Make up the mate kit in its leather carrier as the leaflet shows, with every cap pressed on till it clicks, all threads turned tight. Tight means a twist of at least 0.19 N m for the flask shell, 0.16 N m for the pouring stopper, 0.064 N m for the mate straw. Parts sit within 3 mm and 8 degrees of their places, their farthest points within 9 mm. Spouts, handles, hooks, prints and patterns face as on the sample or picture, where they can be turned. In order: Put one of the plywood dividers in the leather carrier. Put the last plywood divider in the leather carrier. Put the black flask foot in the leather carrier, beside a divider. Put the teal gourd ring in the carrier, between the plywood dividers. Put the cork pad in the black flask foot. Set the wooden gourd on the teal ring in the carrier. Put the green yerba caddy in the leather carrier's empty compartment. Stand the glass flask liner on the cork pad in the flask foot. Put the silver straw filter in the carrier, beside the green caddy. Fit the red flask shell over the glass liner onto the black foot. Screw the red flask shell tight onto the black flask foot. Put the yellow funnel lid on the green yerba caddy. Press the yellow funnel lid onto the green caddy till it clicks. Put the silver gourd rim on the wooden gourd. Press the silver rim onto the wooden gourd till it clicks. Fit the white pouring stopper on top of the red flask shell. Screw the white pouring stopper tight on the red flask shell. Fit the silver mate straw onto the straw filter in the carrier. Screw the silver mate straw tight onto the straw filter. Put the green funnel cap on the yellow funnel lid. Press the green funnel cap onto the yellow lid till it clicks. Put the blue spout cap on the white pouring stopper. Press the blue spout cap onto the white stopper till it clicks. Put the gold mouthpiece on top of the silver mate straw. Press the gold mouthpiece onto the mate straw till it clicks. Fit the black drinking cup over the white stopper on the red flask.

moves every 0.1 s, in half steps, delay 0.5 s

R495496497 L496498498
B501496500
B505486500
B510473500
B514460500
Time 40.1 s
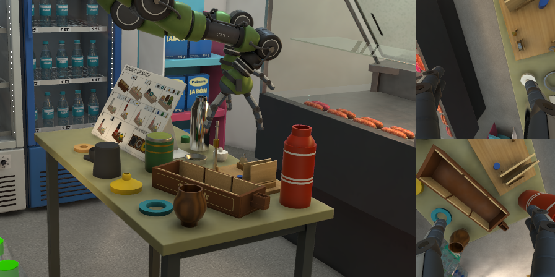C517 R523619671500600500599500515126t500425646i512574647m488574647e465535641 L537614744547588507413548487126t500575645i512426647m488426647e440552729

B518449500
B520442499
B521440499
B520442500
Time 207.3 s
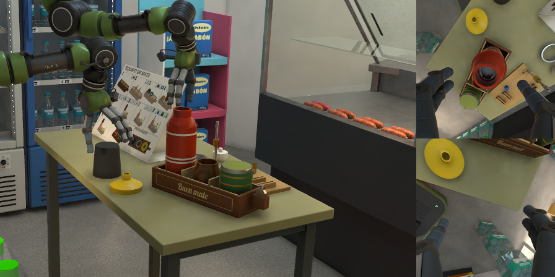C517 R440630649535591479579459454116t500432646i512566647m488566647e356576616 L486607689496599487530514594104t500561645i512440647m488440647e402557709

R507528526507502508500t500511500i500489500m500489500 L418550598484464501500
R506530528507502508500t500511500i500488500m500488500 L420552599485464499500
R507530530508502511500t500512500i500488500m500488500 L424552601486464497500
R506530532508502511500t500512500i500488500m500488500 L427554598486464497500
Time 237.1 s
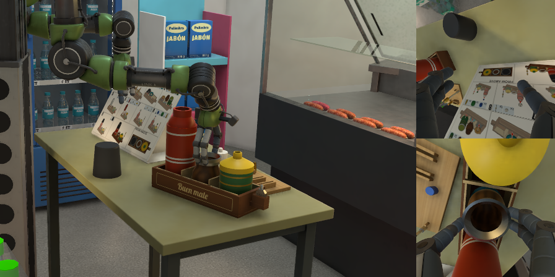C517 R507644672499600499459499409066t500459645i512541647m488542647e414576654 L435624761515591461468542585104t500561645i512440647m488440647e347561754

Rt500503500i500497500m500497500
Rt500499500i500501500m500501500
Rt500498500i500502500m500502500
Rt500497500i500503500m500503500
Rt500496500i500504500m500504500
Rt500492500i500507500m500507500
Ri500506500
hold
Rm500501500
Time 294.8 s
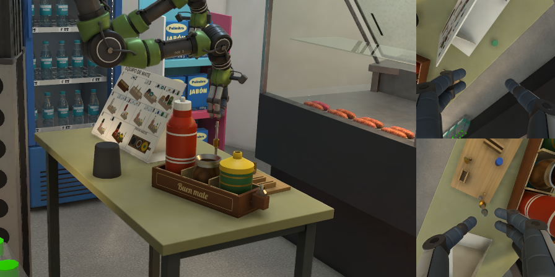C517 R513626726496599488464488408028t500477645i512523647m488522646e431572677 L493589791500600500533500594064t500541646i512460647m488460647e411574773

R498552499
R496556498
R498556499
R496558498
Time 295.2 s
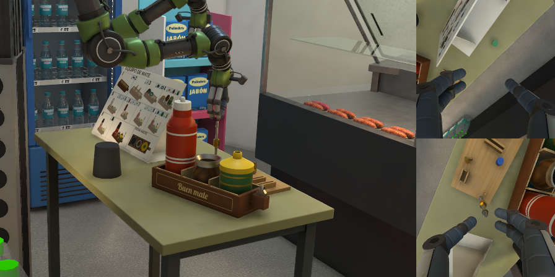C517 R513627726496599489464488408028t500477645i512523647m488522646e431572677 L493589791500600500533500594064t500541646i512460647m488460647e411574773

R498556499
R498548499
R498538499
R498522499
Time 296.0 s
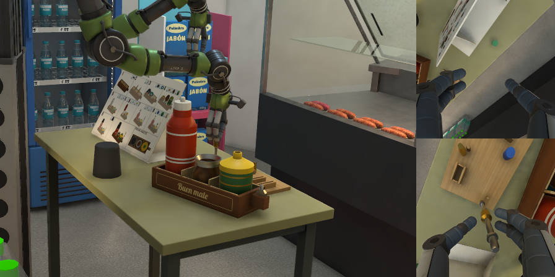C517 R512645726495599488465487407028t500477645i512523647m488522646e433571678 L493589791500600500533500594064t500541646i512460647m488460647e411574773

hold
R498500499t500504500i500495500m500496500
hold
R498500499t500504500i500495500m500496500
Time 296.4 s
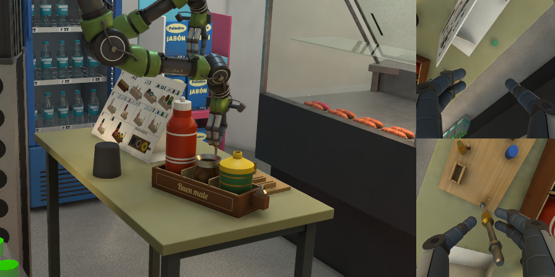C517 R512648726495599488464487407028t500477645i512523647m488522646e434571678 L493589791500600500533500594064t500541646i512460647m488460647e411574773

Rt500504500i500495500m500496500
Rt500504500i500495500m500496500
Rt500504500i500495500m500496500
Rt500504500i500494500m500496500
Rt500504500i500496500m500496500
Rt500501500i500498499m500500499
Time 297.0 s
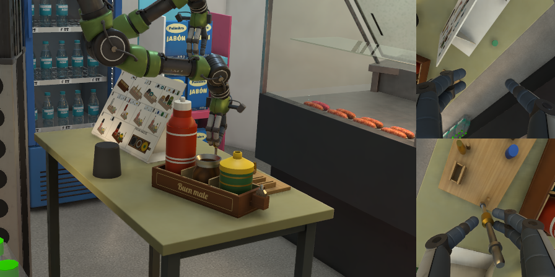C517 R512648726495599488464487407021t500481645i512518647m488518646e434571678 L493589791500600500533500594064t500541646i512460647m488460647e411574773

Rt500504498i500496498m500498499
Rt500506497i500494497m500497498
R498496499i500495498
R498482499t500506498i500494498m500496499
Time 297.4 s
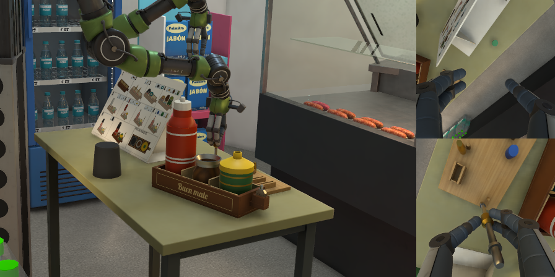C517 R512648726495599488464487407012t500485645i512513647m488514646e434571678 L493589791500600500533500594064t500541646i512460647m488460647e411574773

R499464497
R504450488
R514444476
R535452448
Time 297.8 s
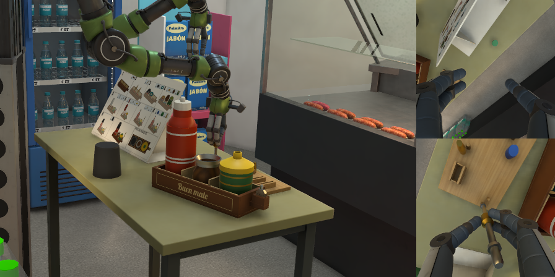C517 R512648726495599488464487407010t500486645i512512647m488513646e434571678 L493589791500600500533500594064t500541646i512460647m488460647e411574773

R553464419t500505498i500495498m500498499
R567476399500498500500t500504499m500499500
R572484390
R574486387m500498500
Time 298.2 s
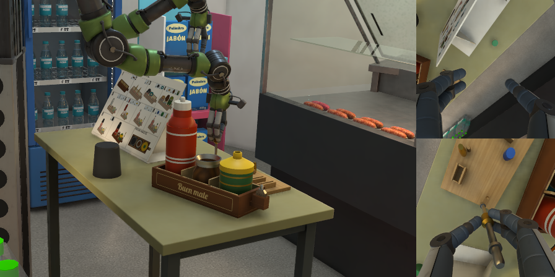C517 R513644726495599488464487407009t500486645i512512647m488513646e433571677 L493589791500600500533500594064t500541646i512460647m488460647e411574773

R572486386500498500500
R568484384
R562484383
R557480381
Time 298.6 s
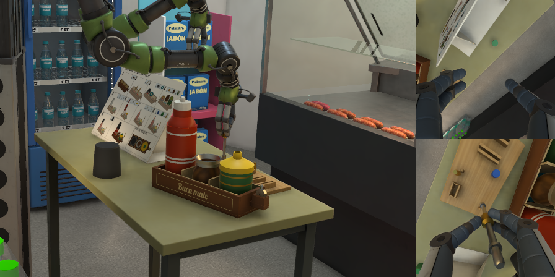C517 R520637714495599488465488407009t500486645i512513647m488513646e436570675 L493589791500600500533500594064t500541646i512460647m488460647e411574773

R551478378500498500500t500505498
R543474376m500497499
R533470374
R521468372498498499500
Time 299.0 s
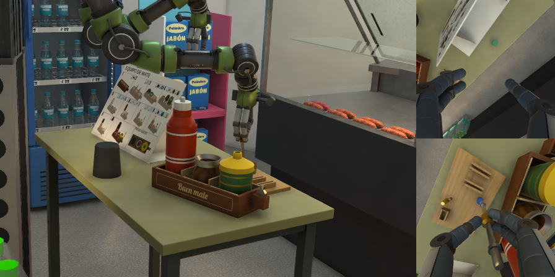C517 R533635695495599489466488407010t500486645i512512647m488513646e445567670 L493589791500600500533500594064t500541646i512460647m488460647e411574773

R509468373
R498474383
R488482398
R485496426
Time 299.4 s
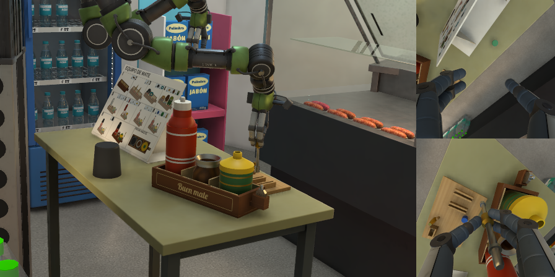C517 R543632674495599489467488406009t500486645i512512647m488513646e453563663 L493589791500600500533500594064t500541646i512460647m488460647e411574773

R488506452
R491508478
hold
hold
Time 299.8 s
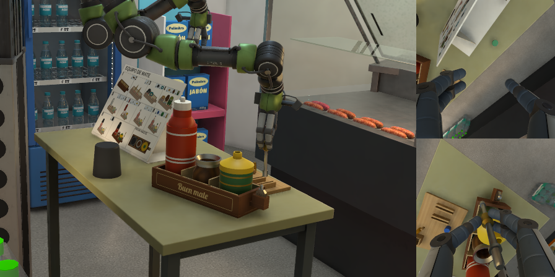C517 R546627653496599489467488406009t500486645i512513647m488513646e457560655 L493589791500600500533500594064t500541646i512460647m488460647e411574773

R497498501
hold
hold
R499500502501500503500
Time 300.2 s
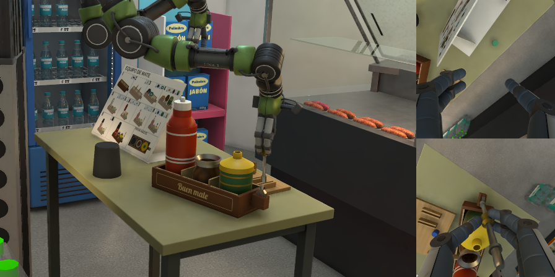C517 R544627642496599489467488406009t500486645i512513647m488513646e456560651 L493589791500600500533500594064t500541646i512460647m488460647e411574773

R499504502
R499508502503500504500
R497510501501500503500
R497512501
R496512503
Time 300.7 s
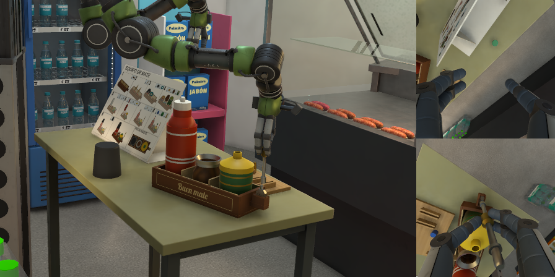C517 R544627642496599488467487406009t500486645i512513647m488513646e456560651 L493589791500600500533500594064t500541646i512460647m488460647e411574773

R496512503
R495510502
hold
R497502501
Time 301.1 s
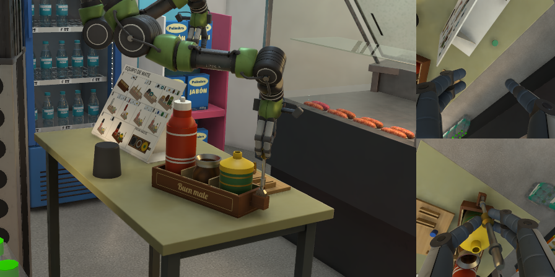C517 R544629642493599489468488406009t500486645i512513647m488513646e458559651 L493589791500600500533500594064t500541646i512460647m488460647e411574773

hold
Rt500505498i500494498m500496498
hold
hold
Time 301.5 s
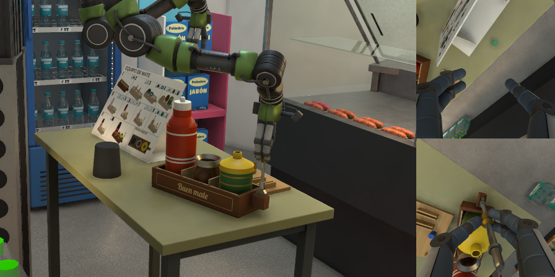C517 R544631642493599489468487406009t500486645i512513647m488513646e458559651 L493589791500600500533500594064t500541646i512460647m488460647e411574773

R497500501500518500500t500509497i500491497m500494498
R497500501500540500500t500513494i500488495m500490496
R498500499500568500500
R498500499500588500500
R499500497500602500500t500511496i500489496m500492497
R501500498500606500500t500512495i500488495m500490496
R501500498498606499500
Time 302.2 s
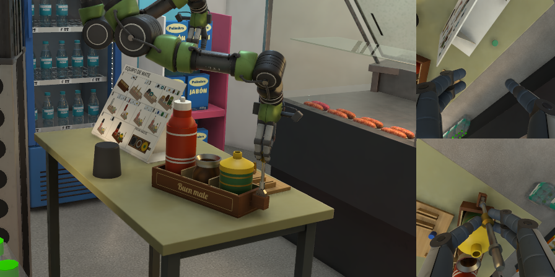C517 R544631642493599489466487407008t500487645i512512647m488512646e458559651 L493589791500600500533500594064t500541646i512460647m488460647e411574773

R499500497499602497500
R498500499499586497500
R498500499501566498500
R497500501500540500500
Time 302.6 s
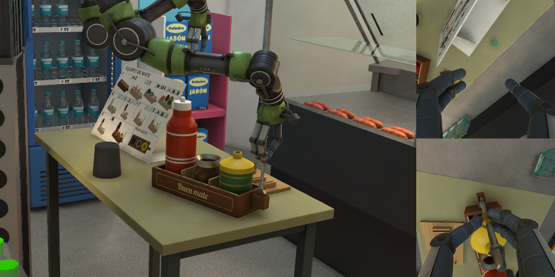C517 R544632642488599493428487432007t500487644i512512646m488512646e454562652 L493589791500600500533500594064t500541646i512460647m488460647e411574773

hold
hold
hold
hold
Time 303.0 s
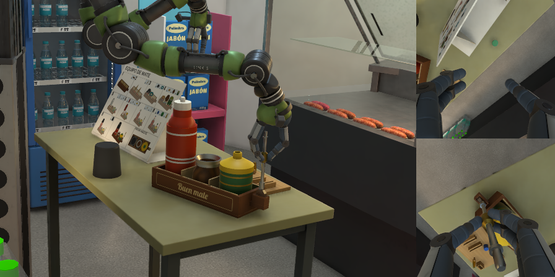C517 R544632642487599500403487478007t500487644i512512646m488512646e449565655 L493589791500600500533500594064t500541646i512460647m488460647e411574773

Rt500506498i500494498m500495498
Rt500501500i500499500m500499500
Rt500499500i500501500m500502500
R497500501t500497500i500503500m500503500
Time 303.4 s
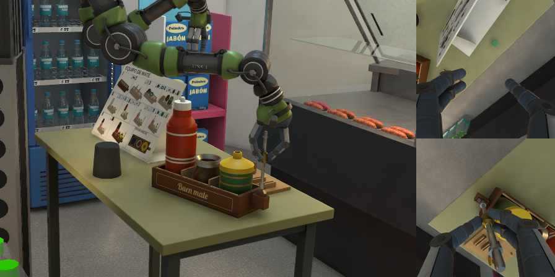C517 R544632642487599503401487502007t500487644i512512646m488512646e449565655 L493589791500600500533500594064t500541646i512460647m488460647e411574773

Rt500496500i500504500m500504500
Rt500492500i500508500m500508500
Ri500508500
Ri500505500
Rt500498501m500503501
hold
R497498501500488500500
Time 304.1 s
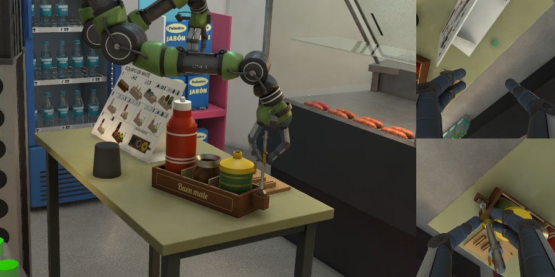C517 R544632642487599503401487502016t500483645i512516647m488516646e449565655 L493589791500600500533500594064t500541646i512460647m488460647e411574773

R499498502500464500500
R498498504500432500500
R496498503500400500500
R496498504500378500500
R496498504501368498500
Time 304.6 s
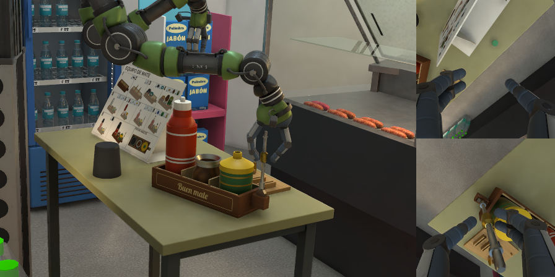C517 R544632642487599503401487501028t500477646i512522647m488522647e449565655 L493589791500600500533500594064t500541646i512460647m488460647e411574773

R497496505501364498500
R496496503501364498500
R496496503501364498500
R495498502501364498500
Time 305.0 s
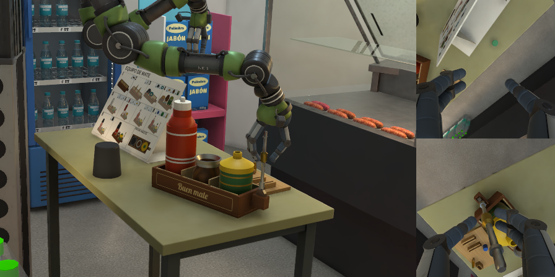C517 R544632642486599498406487469028t500477646i512522647m488523647e450564654 L493589791500600500533500594064t500541646i512460647m488460647e411574773

R493498501503364499500
R493496501502364501500
R494496499502366501500
R494496499500366500500
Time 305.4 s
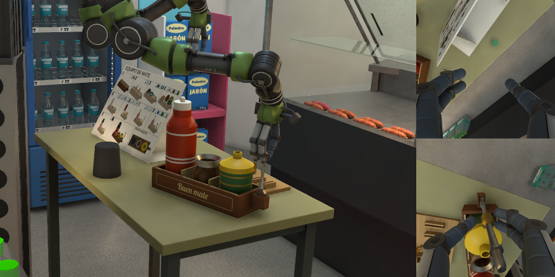C517 R543632642492599489455487412028t500477646i512522647m488523647e456560652 L493589791500600500533500594064t500541646i512460647m488460647e411574773

R494496499500364500500
R494496499500364500500
R494496499500364500500
R496496500502364501500
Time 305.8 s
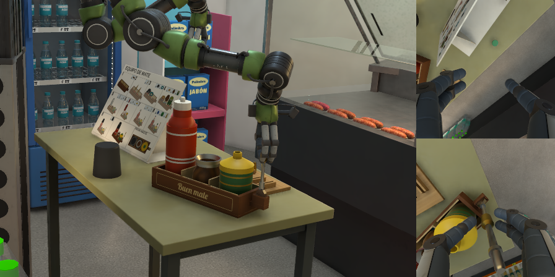C517 R543632642503599487532487406028t500477646i512522647m488523647e465554650 L493589791500600500533500594064t500541646i512460647m488460647e411574773

R498496499499364502500
R499496497499364502500
R497498496499364502500
R497498496500364500500
